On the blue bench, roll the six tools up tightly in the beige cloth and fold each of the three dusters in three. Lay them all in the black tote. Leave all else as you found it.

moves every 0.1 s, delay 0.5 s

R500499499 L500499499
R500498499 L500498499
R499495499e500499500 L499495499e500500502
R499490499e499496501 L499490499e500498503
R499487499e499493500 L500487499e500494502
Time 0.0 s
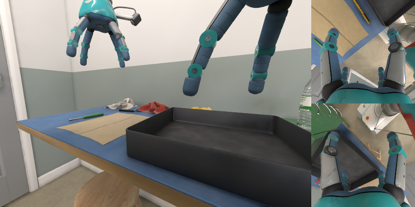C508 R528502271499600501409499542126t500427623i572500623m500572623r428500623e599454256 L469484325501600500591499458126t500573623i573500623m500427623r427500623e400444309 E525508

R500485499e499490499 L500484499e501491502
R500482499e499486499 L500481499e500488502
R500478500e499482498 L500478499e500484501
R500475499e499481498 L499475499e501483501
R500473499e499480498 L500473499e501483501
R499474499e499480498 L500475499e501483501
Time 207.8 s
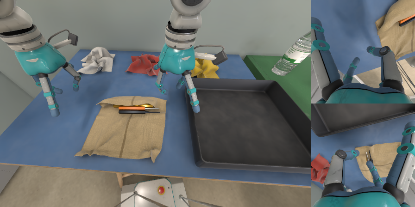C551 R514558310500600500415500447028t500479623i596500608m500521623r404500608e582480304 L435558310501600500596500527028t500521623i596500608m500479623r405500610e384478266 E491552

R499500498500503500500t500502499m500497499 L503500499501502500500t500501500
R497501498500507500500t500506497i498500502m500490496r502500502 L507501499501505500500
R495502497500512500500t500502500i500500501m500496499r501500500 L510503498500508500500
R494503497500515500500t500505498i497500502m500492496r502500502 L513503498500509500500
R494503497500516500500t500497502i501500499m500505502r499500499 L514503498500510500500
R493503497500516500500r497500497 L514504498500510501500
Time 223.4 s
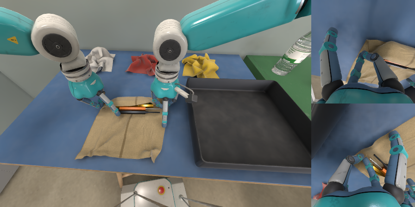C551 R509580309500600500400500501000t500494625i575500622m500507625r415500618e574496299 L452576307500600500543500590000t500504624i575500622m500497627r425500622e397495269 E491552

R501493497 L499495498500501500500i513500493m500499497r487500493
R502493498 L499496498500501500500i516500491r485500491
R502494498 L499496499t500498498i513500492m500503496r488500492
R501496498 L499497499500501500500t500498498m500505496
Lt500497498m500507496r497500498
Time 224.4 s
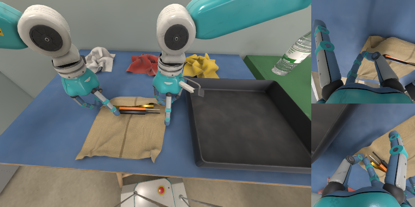C551 R511575308500600500400500501000t500494625i575500622m500507625r415500618e576493300 L451573306501600500546500589000t500504623i593500612m500494625r407500612e395493269 E491552

L500499498506498497500t500515501i502500498m500489499r497500497
L500499498510497496500t500521501i503500497m500481500
L500499497512497495500i505500495
L501499497513497493500r497500498
L501499498513497493500m500495500
L501499498512497494500r497500497
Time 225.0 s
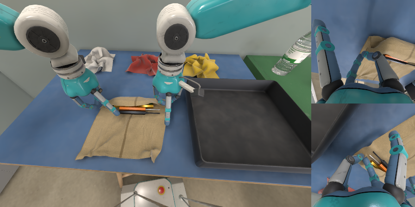C551 R511574308500600500400500501000t500494625i575500622m500507625r415500618e576493300 L451573306503600507544493589008t500512623i591500613m500490623r409500613e393493267 E491552

L501499498511497495500r496500496
L501499498509497496500t500499500
L501499498506498497500m500501500
L500499499
L500498500501500499500
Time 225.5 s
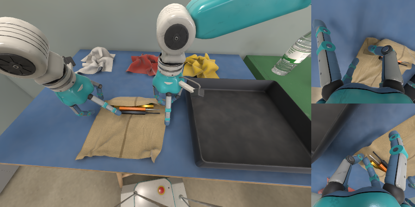C551 R511574308500600500400500501000t500494625i575500622m500507625r415500618e577493300 L451573305512595528538469587036t500525623i592500612m500475624r407500611e385497259 E491552

hold
L500499499
hold
hold
L500500499
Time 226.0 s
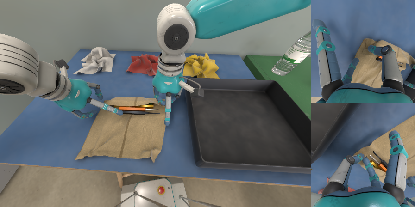C551 R511574308500600500400500501000t500494625i575500622m500507625r415500618e576493300 L452573306516591538533459585034t500524623i592500612m500476624r404500608e383499255 E491552

hold
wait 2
L501500499500501501500
L502501500500502501500
L503502500500503500500
L504503499500504500500
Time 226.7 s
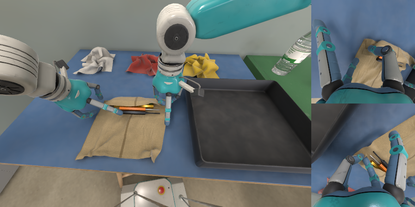C551 R511574308500600500400500501000t500494625i575500622m500507625r415500618e576493300 L452574305516591538533459585034t500524623i592500612m500476624r404500608e383500255 E491552

L504504499501504500500
L504504500501504500500
L505504500500504500500e504499505
L504502501
L502501501500501500500
L502501500
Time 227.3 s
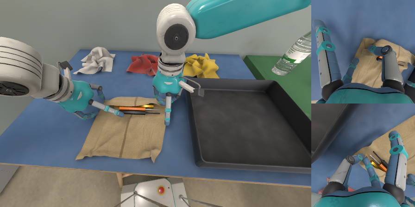C551 R511574308500600500400500501000t500494625i575500622m500507625r415500618e576493300 L453576305517591537539459583034t500524623i592500612m500476624r404500608e384500256 E491552

L501500500
hold
hold
hold
hold
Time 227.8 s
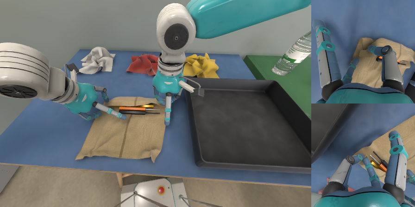C551 R511574308500600500400500501000t500494625i575500622m500507625r415500618e576493300 L455577306519591536542459581034t500524623i592500612m500476624r404500608e386500257 E491552

Lt500495500m500506500
hold
Lt500495500m500506500
Lt500495500m500506500
Lt500495500m500506500
Lt500495500m500506500
Lt500495500m500507499
Lt500495500m500507499
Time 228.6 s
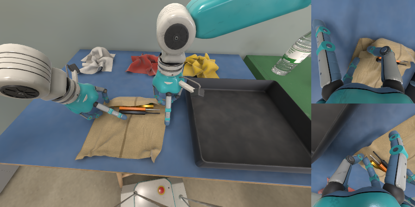C551 R511574308500600500400500501000t500494625i575500622m500507625r415500618e576493300 L455578306519591536542459581026t500520623i592500612m500480624r404500608e386500257 E491552

Lt500495500m500506500
Lt500495500m500505500
Lt500495500m500506500
Lt500495500m500507502
Lt500494500m500507501
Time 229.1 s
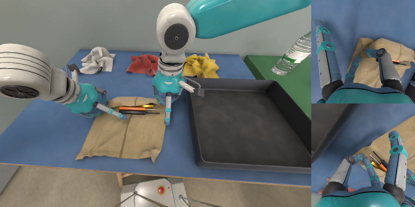C551 R511574308500600500400500501000t500494625i575500622m500507625r415500618e576493300 L455578306519591536542459581010t500513623i592500612m500489624r404500608e386500257 E491552

Lt500493499m500508499
Lt500493498
Lt500492495i503500497m500515493r501500501
Lt500486491i501500499m500524487r503500503
Lt500482488i498500502m500530482r505500504
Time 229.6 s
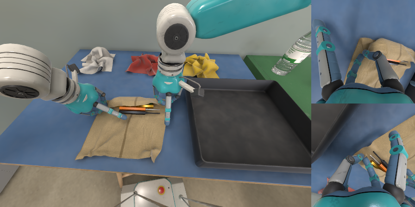C551 R511574308500600500400500501000t500494625i575500622m500507625r415500618e576493300 L455578306519591536542459581000t500506624i592500612m500494627r404500608e386500257 E491552

Li496500503r505500504
Li496500503r505500504
Li496500503r505500504
Li496500503r505500504
Lr506500504
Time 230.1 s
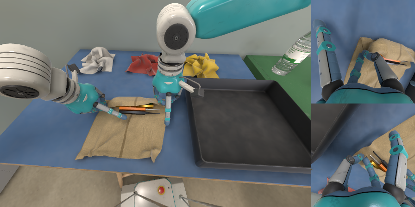C551 R511574308500600500400500501000t500494625i575500622m500507625r415500618e576493300 L455578306519591536542459581000t500505625i591500613m500496627r406500610e386500257 E491552

Li498500501r506500504
Lr506500503
L500498499r506500503
L499497499499500500500r506500503
L498496498498500501500r506500503
L498495497497500502500
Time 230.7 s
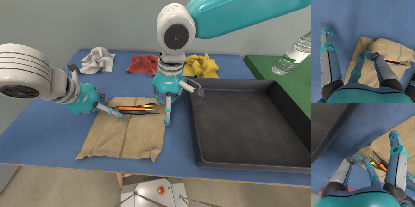C551 R511574308500600500400500501000t500494625i575500622m500507625r415500618e576493300 L455578306519591536542459581000t500506625i585500617m500496627r414500617e386500257 E491552

L497494497496500502500
L497494498496500502500
L497494498496500502500
L498495497497500502500
L498495498498500502500
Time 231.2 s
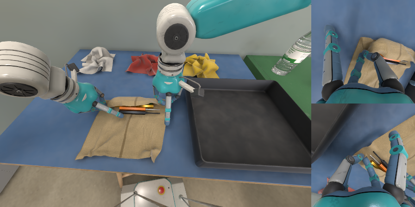C551 R511574308500600500400500501000t500494625i575500622m500507625r415500618e576493300 L455577306518592534542461582000t500506625i581500620m500496627r423500621e386499258 E491552

L499496498498500501500
L499497499
hold
hold
hold
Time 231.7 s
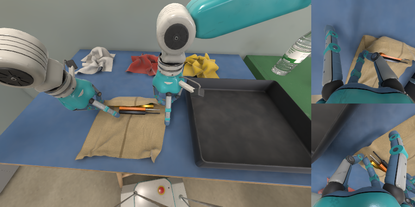C551 R511574308500600500400500501000t500494625i575500622m500507625r415500618e576493300 L453574305514595528544469584000t500506625i581500620m500496627r425500622e386496260 E491552

R500499497 L500499497499500501500
R501499495 L500499496498500501500
R501499493 L500498495497500501500
R501498492 L499498493497500502500
R501498491 L499497493497500502500
R501499490 L499497493496500502500
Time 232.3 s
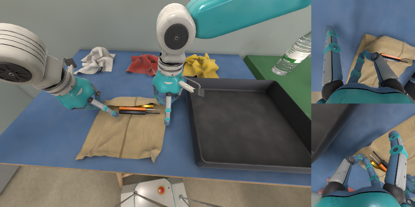C551 R511574307500600500400500501000t500494625i575500622m500507625r415500618e577493300 L452574304513596526544471585000t500506625i581500620m500496627r425500622e386495260 E491552

R501499490 L499498493496500502500
R501498491 L499498493496500502500
R501498492 L499498493497500502500
R501499492 L499498493497500502500
R501499493 L499499495
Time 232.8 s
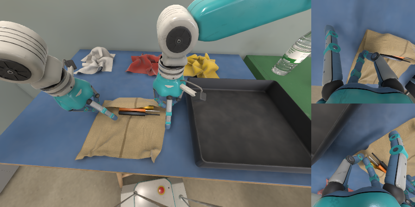C551 R511574304500600500400500501000t500494625i575500622m500507625r415500618e577493300 L452573301511597521544477587000t500506625i581500620m500496627r425500622e386494261 E491552

R501499495 L499499497499500501500
hold
L500498499
hold
hold
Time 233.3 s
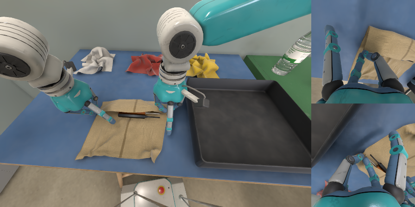C551 R511574299500600500400500501000t500494625i575500622m500507625r415500618e578494300 L452573298508599514545484588000t500506625i581500620m500496627r425500622e387494262 E491552

hold
hold
R500499498 L500499498499500500500
R500500496 L500500496498500501500
R500501494 L500501494497500502500
